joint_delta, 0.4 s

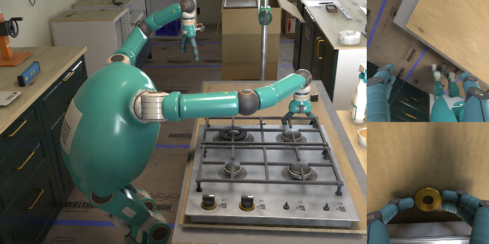R joints 105 55 -68 49 88 -92 48, 669 -323 12, 1 0 -100, 86 -51 1, 49, tips 0 -33 130, 12 32 131, -12 33 131. L joints 120 78 -55 104 -66 115 -29, 445 242 231, 0 1 -100, 0 -100 -1, 126, tips 0 75 145, 12 -74 147, -12 -74 147. Torso joints 387. Base. Camera -376 -1555 868, 35 82 -45, 91 -42 -5

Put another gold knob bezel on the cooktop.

R497498500497500502498490t500504500i500495500m500495500 L501499500499500501500500 B500500500
